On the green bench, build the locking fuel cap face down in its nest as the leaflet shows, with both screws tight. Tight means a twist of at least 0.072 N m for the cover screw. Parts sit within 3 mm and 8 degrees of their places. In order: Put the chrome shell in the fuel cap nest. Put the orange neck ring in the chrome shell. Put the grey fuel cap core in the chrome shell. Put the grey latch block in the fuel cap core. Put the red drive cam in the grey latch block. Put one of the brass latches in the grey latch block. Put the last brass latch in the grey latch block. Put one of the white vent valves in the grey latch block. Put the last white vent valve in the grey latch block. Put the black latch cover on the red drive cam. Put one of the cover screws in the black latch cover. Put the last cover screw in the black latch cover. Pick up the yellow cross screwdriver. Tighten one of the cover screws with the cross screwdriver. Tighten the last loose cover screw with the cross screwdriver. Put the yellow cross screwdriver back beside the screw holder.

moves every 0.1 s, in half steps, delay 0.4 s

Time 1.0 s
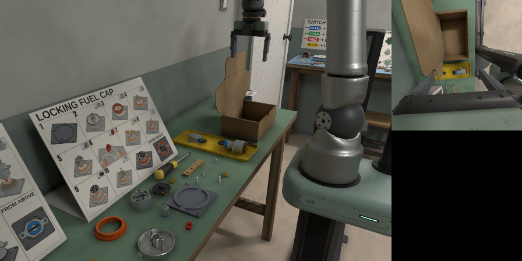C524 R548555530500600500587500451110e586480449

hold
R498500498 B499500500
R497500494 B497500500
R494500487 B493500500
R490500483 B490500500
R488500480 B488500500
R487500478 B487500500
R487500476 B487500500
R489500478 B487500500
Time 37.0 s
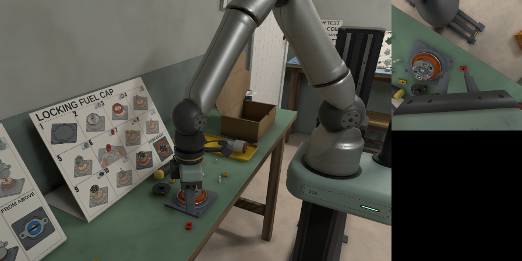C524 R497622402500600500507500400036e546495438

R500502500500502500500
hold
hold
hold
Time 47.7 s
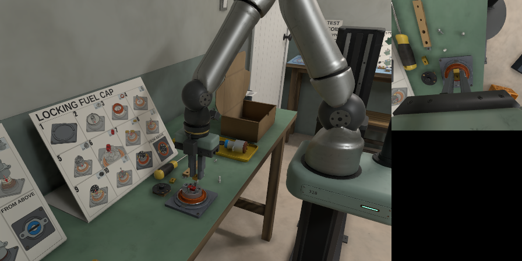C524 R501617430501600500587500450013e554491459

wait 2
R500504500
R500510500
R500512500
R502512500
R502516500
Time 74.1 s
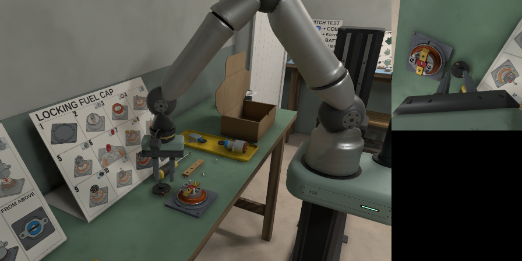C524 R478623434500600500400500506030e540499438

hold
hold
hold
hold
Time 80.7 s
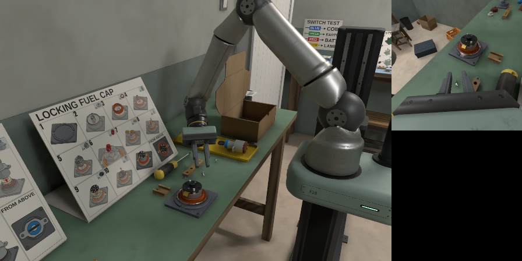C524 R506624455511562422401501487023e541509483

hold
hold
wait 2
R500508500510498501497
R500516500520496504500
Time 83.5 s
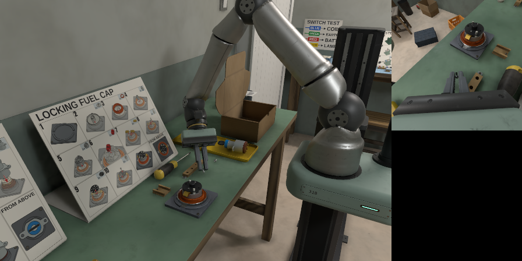C524 R507628458514572432402500480008e540508480

R497488455541462529500
R497488455541462529500
R496486455541462529500
R497484457543462529500
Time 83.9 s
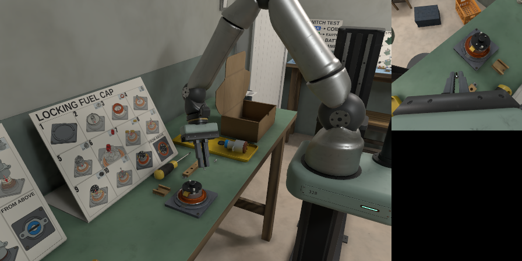C524 R507622451513586452409492460008e547498468

R495484457541464529500
R493486457537466527500
R493488461533468526500
R494488465525474525500
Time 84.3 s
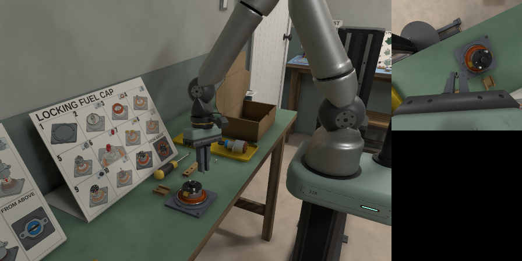C524 R506619441502599483427490432008e557489451

R496492471517478522500
R495496475514480520500
R495498477512482520500e519500460
R495500479510484517500
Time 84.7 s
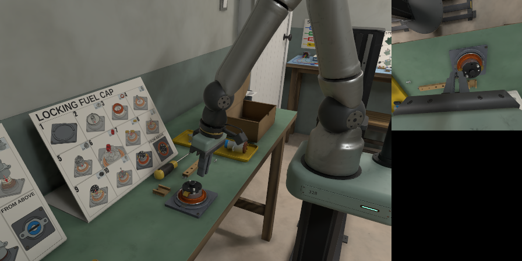C524 R505616432482598508448497415008e566485436

R496500483506488515500
R498502484504490513500
R498506486505490511500
R498504486505490511500
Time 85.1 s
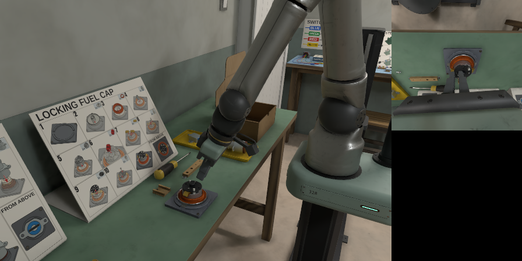C524 R504615427467594513460499408008e571484427

R499504490503494506500e530530407
R499506496503496504500e519530426
hold
hold
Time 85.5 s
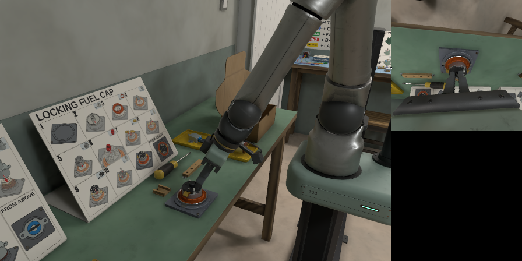C524 R504616423457589514469499405008e576486413

R500500500
hold
hold
hold
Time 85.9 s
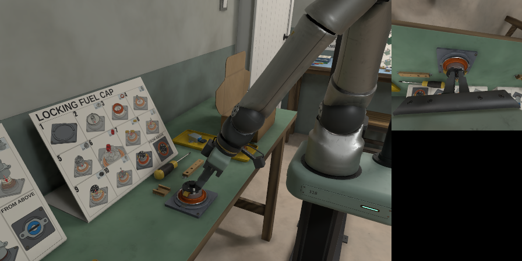C524 R503617422454587514472500404008e580492398

hold
R500504500
R500508502e501514474
R500508502e501516472
R500506500
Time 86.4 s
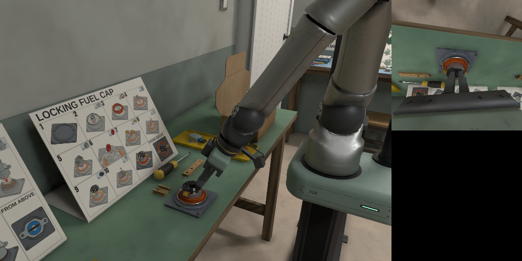C524 R503617422453587514472500404008e580492398

R502506500
hold
R502504500
R500504502
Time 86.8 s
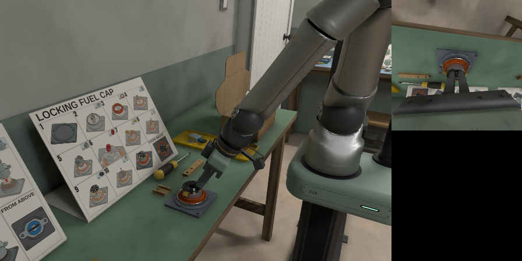C524 R503618422454587514472500404008e580494394

R498504502
hold
R496504500
hold
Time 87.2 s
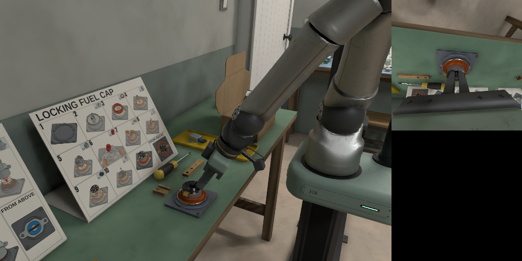C524 R504619422453587514472500404009e581496392

R500502496
R502500496
R502500498
R502502500
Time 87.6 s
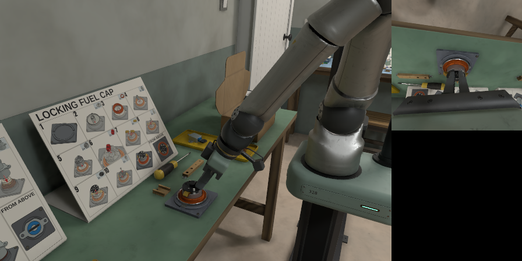C524 R503619423453587514472500404009e580496391

hold
R500502502
R500502502
hold
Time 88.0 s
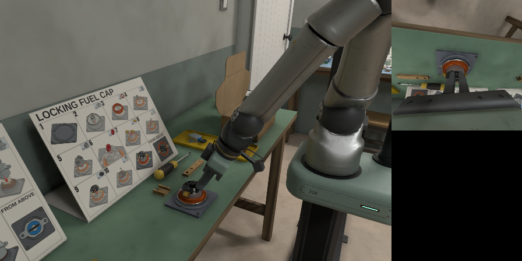C524 R503620422453587514472500404008e580496391

hold
R498502498
R498504498
R500502498
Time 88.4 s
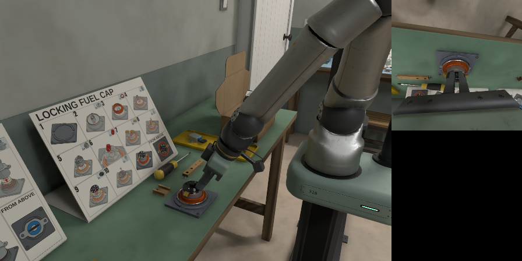C524 R503620422453587514472500404008e580497390

R502502498
R502502500
R502502502
R501502504
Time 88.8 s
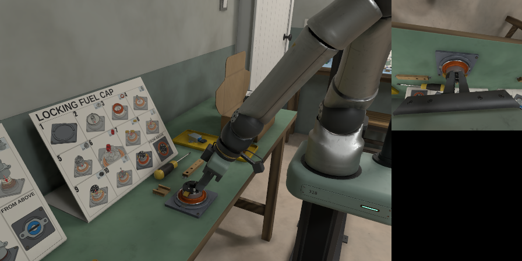C524 R503620422453587514472500404008e580497390

R500502504
R498502504
R496502501
hold
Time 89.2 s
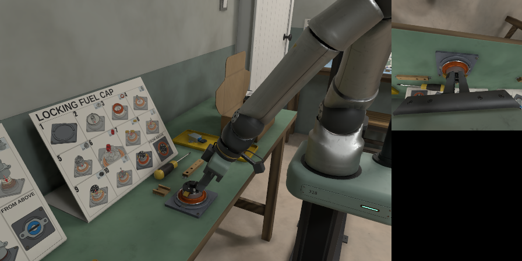C524 R504621422453587514472500404009e580498389

R496504498
R498504498
hold
R500504498498500500500
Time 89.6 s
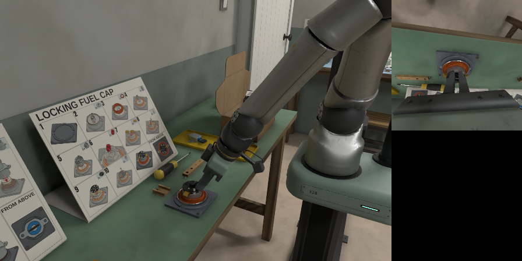C524 R503621422453587514472500404008e580498389

hold
hold
R500502498
R500500498
hold
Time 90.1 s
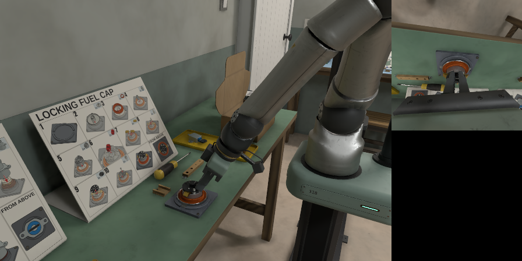C524 R503621422453587514471500404008e580498389

R500502498
R502502498
R502502500
R502502502
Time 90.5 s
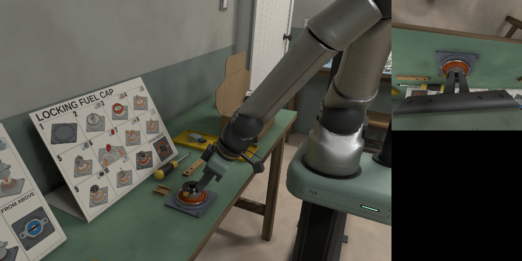C524 R503621422453587514471500404008e580497389

R500502504
R498502504
hold
R496502500
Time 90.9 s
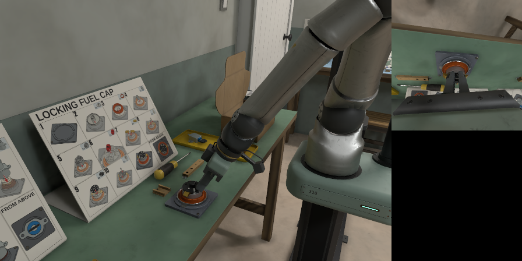C524 R503621422453587514471500404008e580498389

R496502498
R497502496
R501502494
R502502496
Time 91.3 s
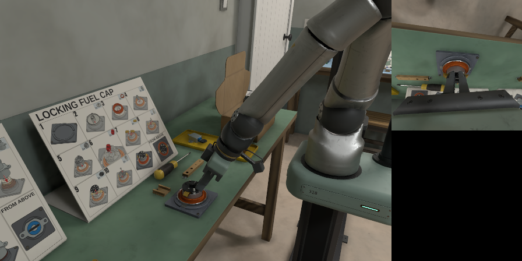C524 R503621422453587514472500404008e580498389

R504502499
R504502500
R504502502
R501502506
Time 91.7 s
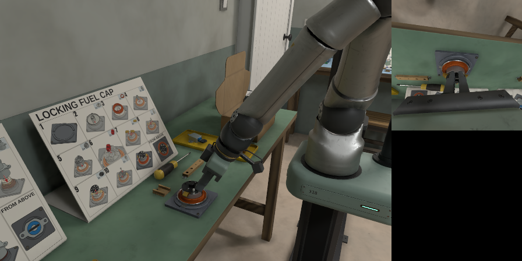C524 R503621422454587514471500404008e579497390

R499502506
R496502503
Re497506494
R494502499
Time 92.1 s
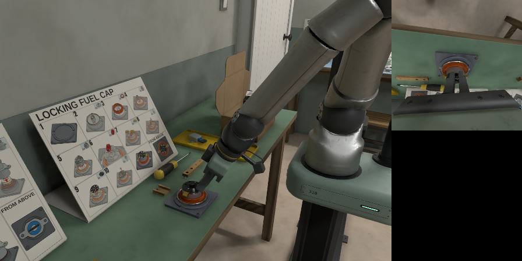C524 R504621422453587514471500404009e580498389

R494502497
R497502496
R499502494
R500502496
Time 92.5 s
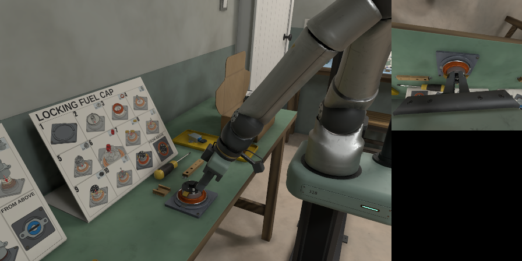C524 R503621423454588513472500404008e580498389

R502502498
R502502500
hold
R500502502
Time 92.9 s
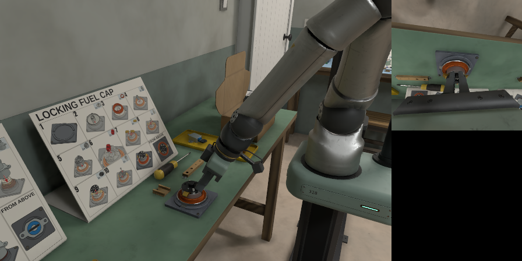C524 R503621422454588514471500404008e580498389

hold
hold
R500502500500500500505
hold
hold
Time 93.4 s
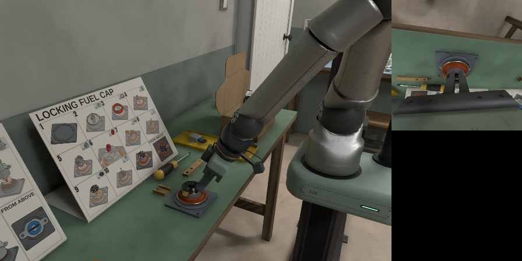C524 R503621422453587514471500404008e580498388

hold
R500496502
R500482502
R503478504500500496500
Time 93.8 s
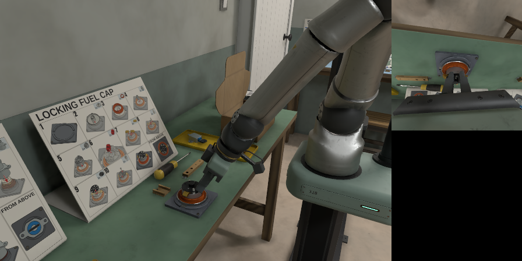C524 R503621422453587514472500404013e580498388

R505480509503496492500
R499478510505494493500
R499476512503492494500
R506488519506488487500
R509502525511484479500
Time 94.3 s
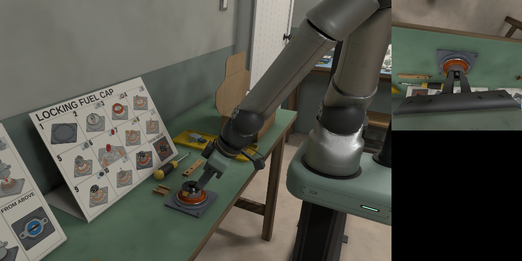C524 R504619422454588514472500404013e579492398

R510508532511480475500
R514512536514476471500
R516514548517470464500
R519518559520464456509
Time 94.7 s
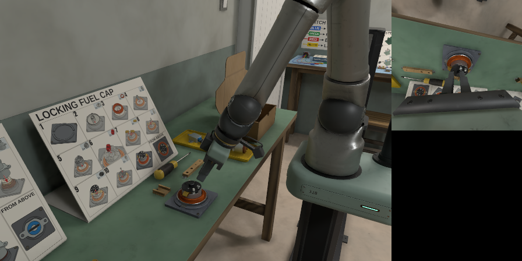C524 R504614426460590515478506403013e574484423

R520518565522462452500
R518516565522462452500
R518514567522462452500
R518514569522462452500
